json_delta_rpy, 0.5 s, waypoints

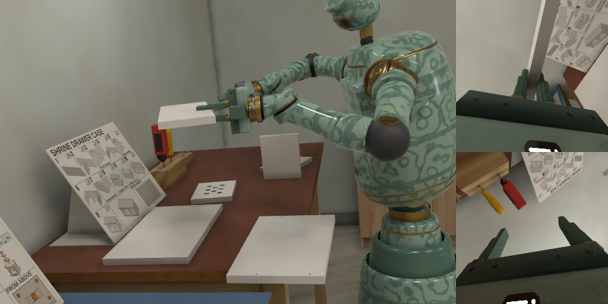R 577 -233 1074, 93 34 -17, -25 88 40, 100. L 582 312 1116, 100 -9 1, 1 1 -100, 17. Base. Camera 432 1663 1297, 7 -98 -21, -99 -5 -11

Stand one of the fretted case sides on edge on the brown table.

{"right": {"position": {"x": 10.7, "y": 51.0, "z": -53.0}, "rotation": {"roll": 33.1, "pitch": 36.3, "yaw": -6.5}}, "left": {"position": {"x": -0.1, "y": -0.4, "z": 1.6}, "rotation": {"roll": -0.3, "pitch": -0.6, "yaw": 0.0}, "grip": 0.00}}
